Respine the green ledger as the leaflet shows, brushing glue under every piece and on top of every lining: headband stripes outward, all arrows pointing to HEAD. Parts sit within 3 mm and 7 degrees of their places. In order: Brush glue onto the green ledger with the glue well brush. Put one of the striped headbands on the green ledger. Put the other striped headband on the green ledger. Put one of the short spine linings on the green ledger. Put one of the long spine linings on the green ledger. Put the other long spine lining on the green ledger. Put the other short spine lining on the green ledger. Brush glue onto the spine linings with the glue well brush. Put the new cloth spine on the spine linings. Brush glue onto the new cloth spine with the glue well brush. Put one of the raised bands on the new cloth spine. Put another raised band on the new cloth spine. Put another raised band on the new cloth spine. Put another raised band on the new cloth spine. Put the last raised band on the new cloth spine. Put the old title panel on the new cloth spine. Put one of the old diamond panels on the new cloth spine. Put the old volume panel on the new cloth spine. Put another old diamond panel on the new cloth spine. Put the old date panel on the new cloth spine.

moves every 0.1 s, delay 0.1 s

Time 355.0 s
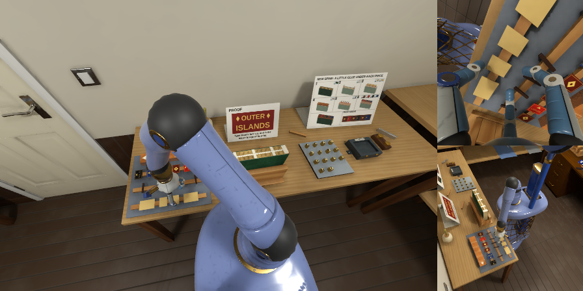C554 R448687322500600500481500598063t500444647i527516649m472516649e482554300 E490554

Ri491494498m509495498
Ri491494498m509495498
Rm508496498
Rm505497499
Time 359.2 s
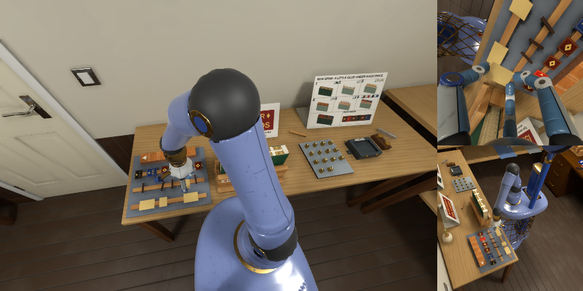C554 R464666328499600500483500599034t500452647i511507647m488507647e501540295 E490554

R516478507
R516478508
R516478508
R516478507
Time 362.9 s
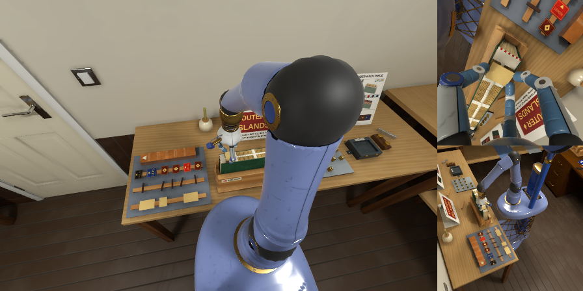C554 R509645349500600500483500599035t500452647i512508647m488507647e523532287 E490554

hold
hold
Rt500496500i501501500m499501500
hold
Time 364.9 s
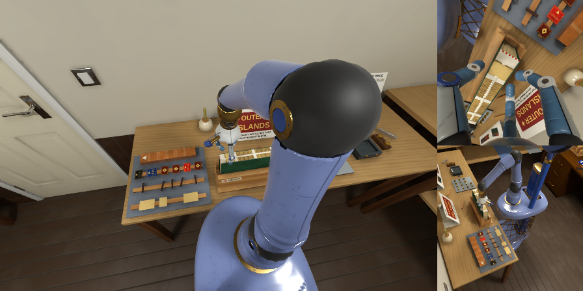C554 R505640346500600500482500598046t500443647i515510647m484509647e524531282 E490554

R452511473
R455523475
R460534478
R467543482
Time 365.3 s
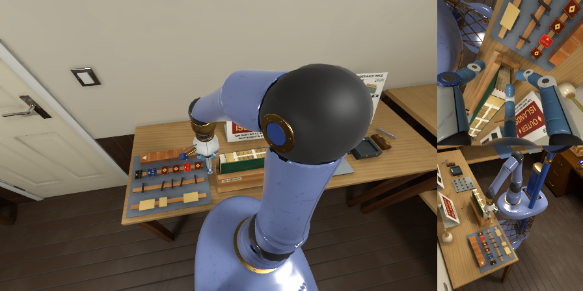C554 R486645336501600501482500598047t500444647i516510647m484509647e520532282 E490554

R474549484e465513524
R477552486500501501500
R477551487
R478550487
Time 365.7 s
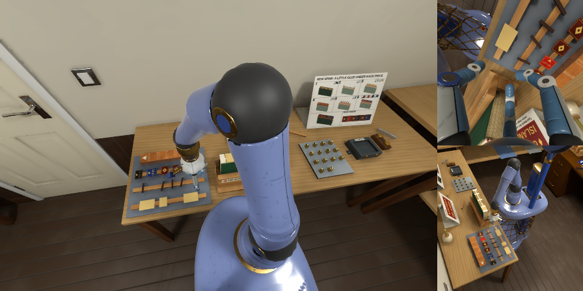C554 R474664329501600500483500599047t500444647i516510647m484509647e506537292 E490554

R481547489500500501500
R487538493
R494527496
R499514499
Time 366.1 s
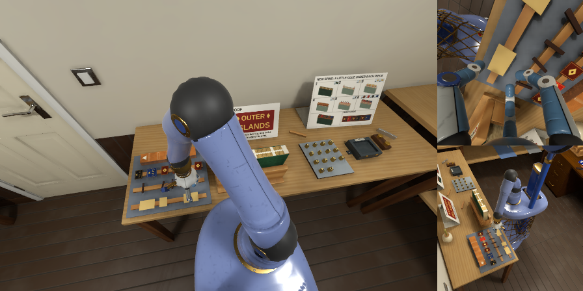C554 R466683324501600500483501599047t500444647i516510647m484509647e491547301 E490554

R500505500
hold
hold
Ri495497500m505498500
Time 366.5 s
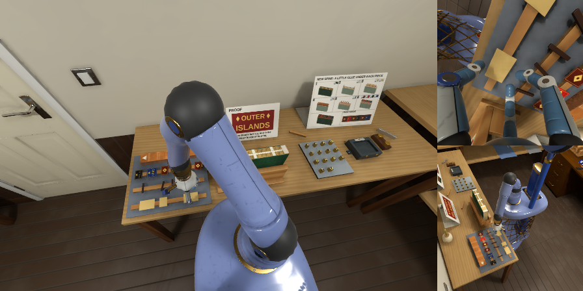C554 R465687324500600500483500599047t500444647i516510647m484509647e489549302 E490554

hold
hold
hold
hold
hold
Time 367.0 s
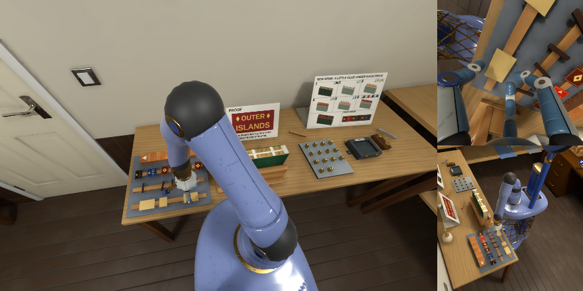C554 R465687324500600500483500599039t500444647i511507647m489507647e489549302 E490554

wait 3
R500507500
R501513500
R500515500
R500513500
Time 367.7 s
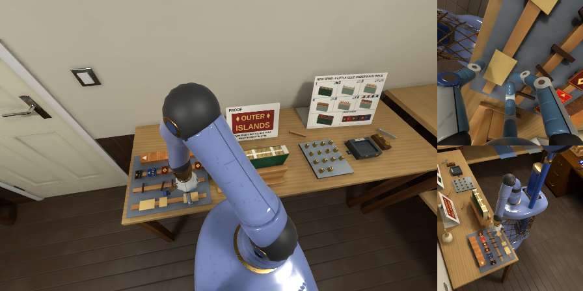C554 R466690324500600500483500599039t500444647i511507647m489507647e488551304 E490554

R500508500
hold
hold
hold
Rt500505500
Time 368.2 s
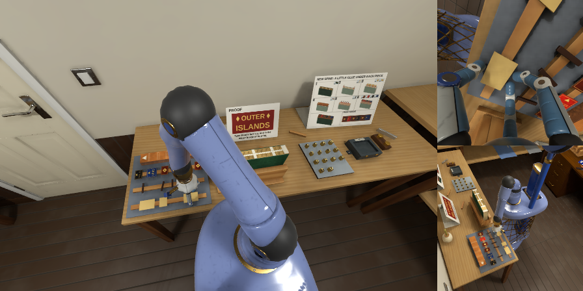C554 R465693324500600500483500599039t500444647i511507647m489507647e485554306 E490554

hold
Rt500505500
Rt500505500
hold
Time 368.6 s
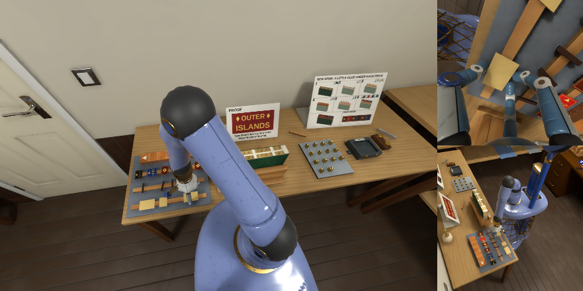C554 R466693324500600500483500599036t500449647i511507647m489507647e485554306 E490554

Rt500503500
Rt500504500i501500500m498500500
Ri502499500m498499500
hold
Rt500503499
Rt500502499m499498499
Rm500498499
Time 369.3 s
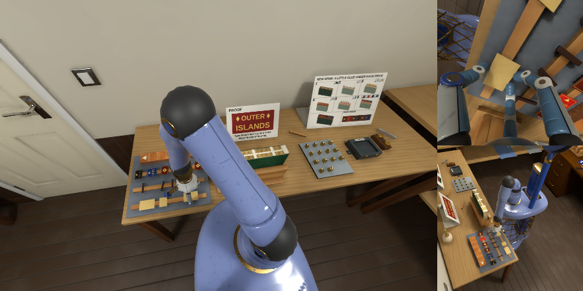C554 R465693324500600500483500599036t500452647i512508647m487508647e485554306 E490554

Ri500498499m501497499
hold
R500499500
R500493500
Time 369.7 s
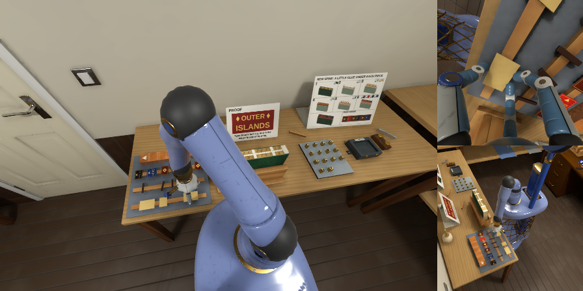C554 R465693324500600500483500599035t500452647i512507647m488507646e485554306 E490554

R501486500
R503478501
R505474502
R507472503
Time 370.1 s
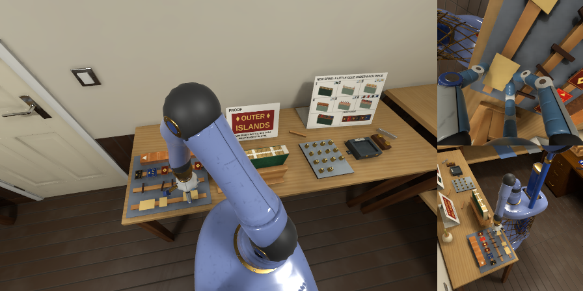C554 R466688324500600500483500599035t500452647i512507646m488507646e489550303 E490554

R507472503
R507472504
R508472504
R508473504
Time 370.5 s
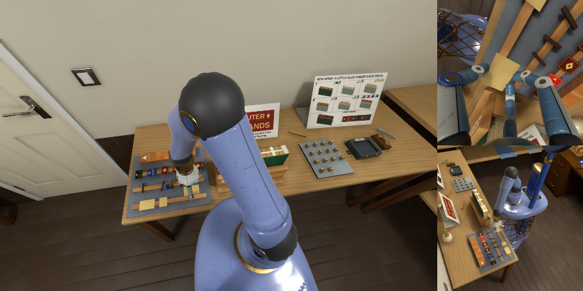C554 R469676326500600500483500599035t500452647i512507646m488507646e497543298 E490554

R508473504
R508473504
R508472504
R508472504
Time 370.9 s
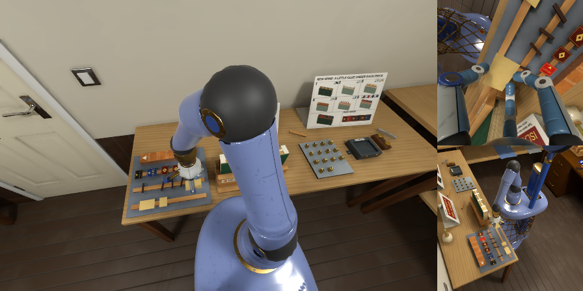C554 R472664327500600500483500599035t500452647i512507646m488507646e506537292 E490554

R508472504
R508473504
R509473504
R511474506
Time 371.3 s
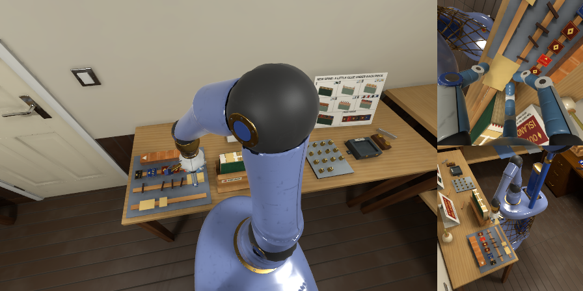C554 R476653329500600500483500599035t500452647i512507646m488507646e514533285 E490554

R514476507
R518480508
R521484509
R523488511
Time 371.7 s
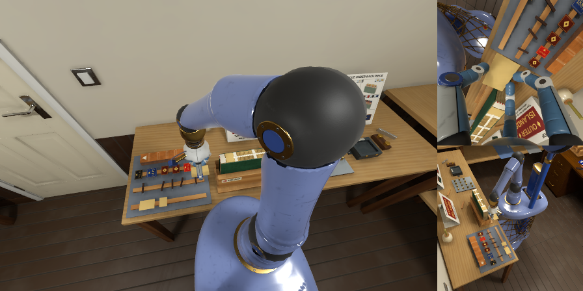C554 R481643331500600500483500599035t500452647i512507646m488507646e521531280 E490554

R525492512
R526496512
R526498512
R526499512
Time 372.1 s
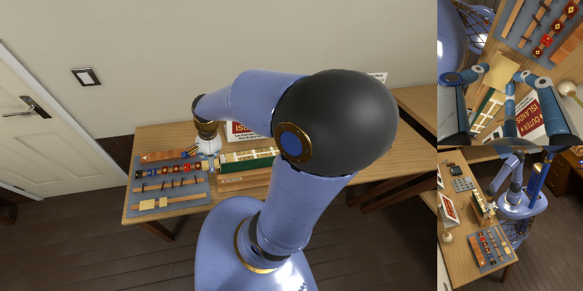C554 R492639336500600500483500599035t500452647i512507646m488507646e524531278 E490554

R527499512
R527499512
R526499512
R526500512
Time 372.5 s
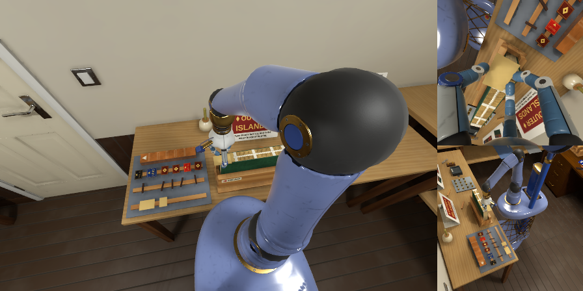C554 R503639341500600500483500599035t500452647i512507646m488507646e526531278 E490554

R527500513
R527499513
R527499512500499500500
R526500511
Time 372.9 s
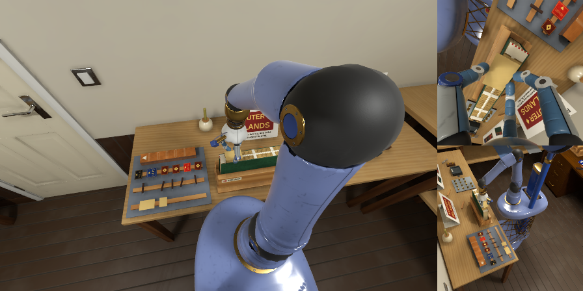C554 R514639346500600500483500599035t500452647i512507646m488507646e527531280 E490554

R525501511
R518507509
R511512505
R505510502
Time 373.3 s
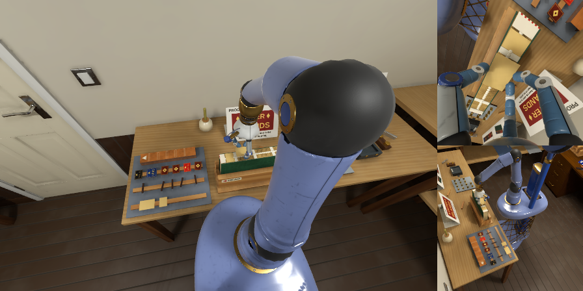C554 R524640351499600500483500598035t500452647i512507646m488507646e527532285 E490554

hold
hold
hold
R500503501
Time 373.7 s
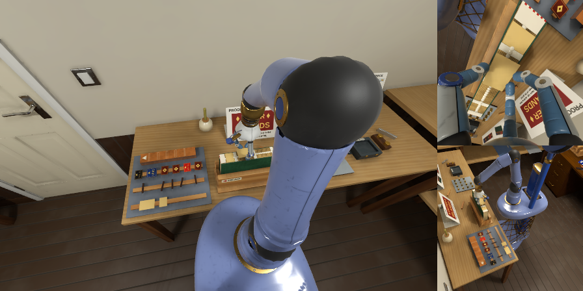C554 R525642351500600500483500598035t500452647i512507646m488507646e526532286 E490554

R500506501
R500508500
R500507500
R500504500
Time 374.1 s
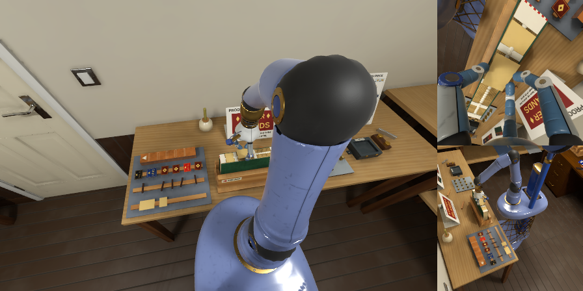C554 R525644351500600500482500598035t500452647i512507646m488507646e526532287 E490554

hold
hold
Rt500496500i501501500m499501500
hold
Rt500496500
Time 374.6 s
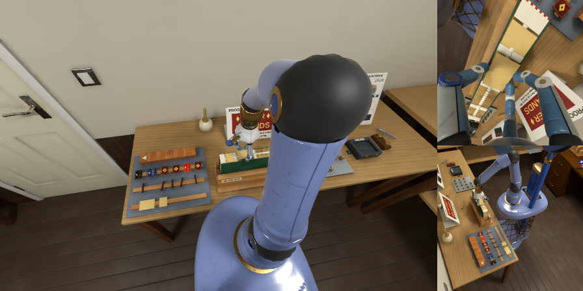C554 R525645351500600500483500598036t500451646i512507646m488507646e526532288 E490554

R500500500t500496500i501501500m499501500
Rm499500500
Rt500497500i501500500m499500500
Ri501500500m499500500
Ri501500500m499501500
Ri501501500m499501500
Ri501501500m499501500
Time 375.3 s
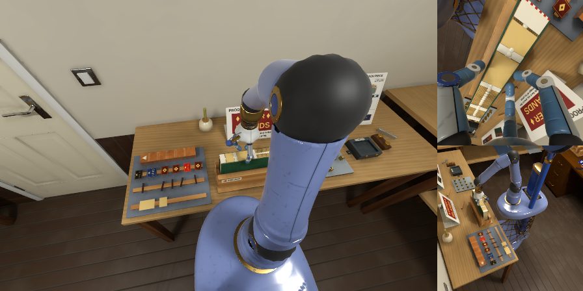C554 R525645351500600500483500598044t500444647i514509646m486508646e526532288 E490554

Ri502501500m499501500
Rm498501500
R500498500
R499490500
R496483499
R481485493
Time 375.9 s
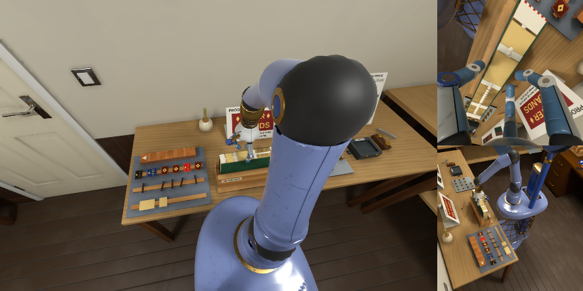C554 R525643351500600500483500598046t500444647i516509646m484509647e526532287 E490554

R464491488
R453497485
R449500483
R448502483
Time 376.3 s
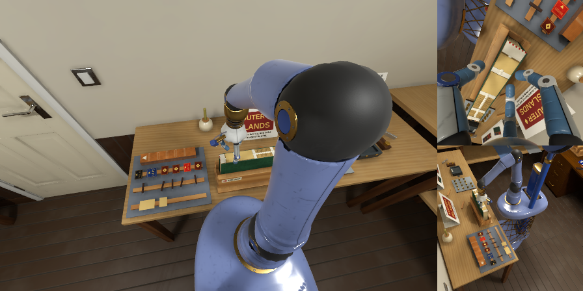C554 R510640346500600500483500598046t500444647i516509646m484510647e526531282 E490554

R448503483
R449507483
R449511483
R451516484
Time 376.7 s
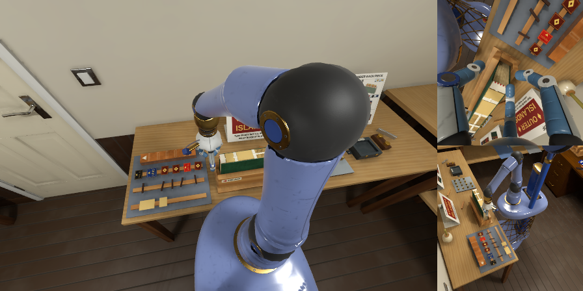C554 R488642339500600500483500598046t500444647i516509646m484510647e521531282 E490554

R452521484
R454525484
R454527485
R455528485500501501500
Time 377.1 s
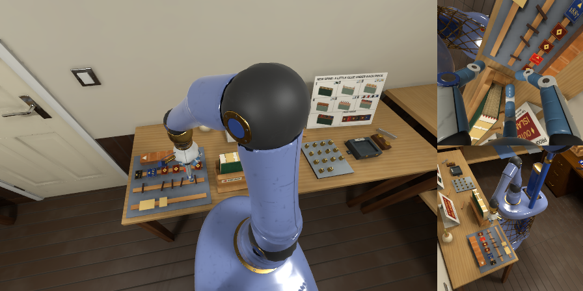C554 R466652332500600500483500598047t500444647i516509646m484510647e508536289 E490554

R455529485e463517510
R455529485
R455528486
R456528486
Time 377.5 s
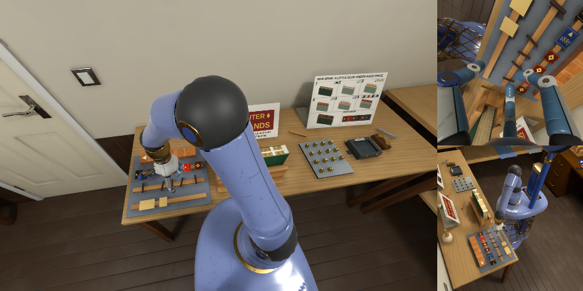C554 R449662326501600500484500599047t500444647i516509646m484510647e497541292 E490554

R455528486
R455529486
R456529486
R458528487
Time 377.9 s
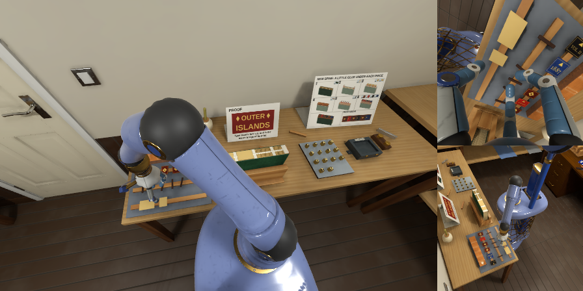C554 R428675320500600499484501599047t500444647i516509646m484510647e478554294 E490554

R463526488
R475524492
R488520497
R497512500
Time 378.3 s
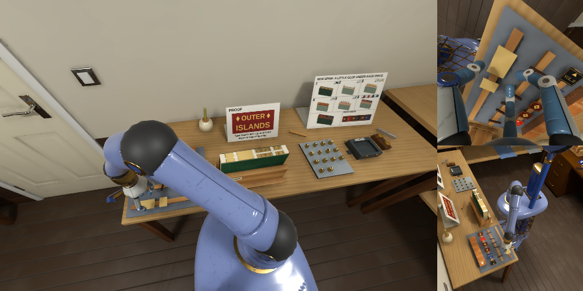C554 R418684316500600499484501599047t500444647i516509646m484510647e469562293 E490554

hold
hold
hold
hold
hold
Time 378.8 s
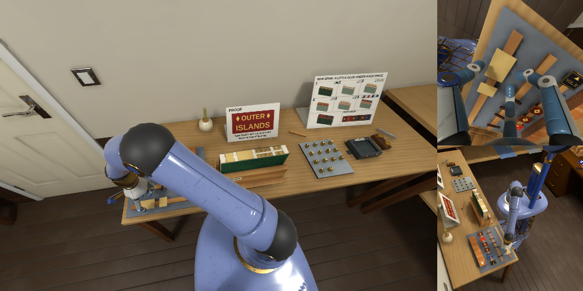C554 R417686316499600500483500599047t500444647i516509646m484510647e468564294 E490554

Ri496497500m504497500
hold
Ri496498500
Rm502499500
hold
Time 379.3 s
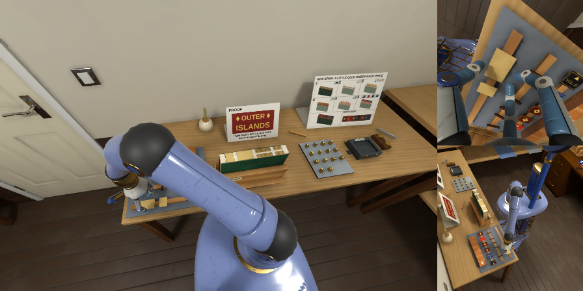C554 R417686316499600500483500599040t500444647i512507647m488507647e468564294 E490554

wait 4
R500506500
R500513500
R500516500
R500513500
